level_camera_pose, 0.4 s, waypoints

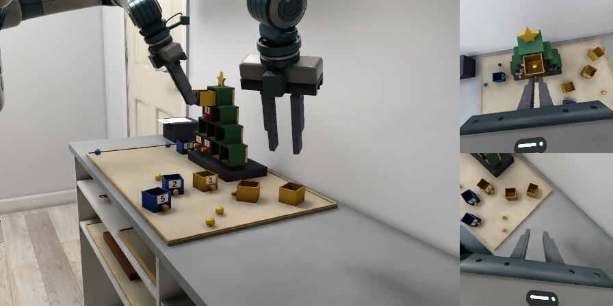R 108 188 763, 16 93 34, 91 0 -42, 34. L -104 173 1186, 42 87 25, 50 0 -87, 11. Base. Camera 395, 1 26 96, 100 -3 0
R527547441516593534591500458034 L474543547542587525550500413011 B500500500

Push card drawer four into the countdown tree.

L484543552543587525550500413000
